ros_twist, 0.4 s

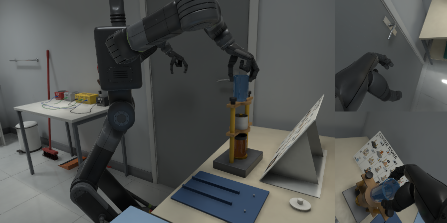R 453 -217 370, 0 1 -100, 96 -29 0, 52, tips 15 11 125, 24 79 125, 6 78 125, -10 43 56, -22 42 51. L 324 427 344, 0 0 -100, -100 -10 0, 70, tips 15 -4 124, 24 -89 126, 6 -90 126, -10 -40 66, -22 -39 59. Base. Camera 41 -1089 503, 12 96 -27, 99 -14 -5

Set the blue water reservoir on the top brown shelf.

right_twist: {linear: {x: -0.001, y: 0.000, z: -0.031}, angular: {x: 0.00, y: 0.00, z: 0.00}}
right_gripper: {position: 0.037}
right_thumb: {thumb_x: 0.000, thumb_y: 0.000, thumb_z: 0.000}
right_index: {index_x: 0.000, index_y: 0.000, index_z: 0.000}
right_middle: {middle_x: 0.000, middle_y: 0.000, middle_z: 0.000}
right_ring: {ring_x: 0.000, ring_y: 0.000, ring_z: 0.000}
right_little: {little_x: 0.000, little_y: 0.000, little_z: 0.000}
left_twist: {linear: {x: 0.000, y: 0.000, z: 0.000}, angular: {x: 0.00, y: 0.00, z: 0.00}}
left_gripper: {position: 0.071}
left_thumb: {thumb_x: 0.000, thumb_y: 0.000, thumb_z: 0.000}
left_index: {index_x: 0.000, index_y: 0.000, index_z: 0.000}
left_middle: {middle_x: 0.000, middle_y: 0.000, middle_z: 0.000}
left_ring: {ring_x: 0.000, ring_y: 0.000, ring_z: 0.000}
left_little: {little_x: 0.000, little_y: 0.000, little_z: 0.000}
cmd_vel: {linear: {x: 0.000, y: 0.000}, angular: {z: 0.000}}
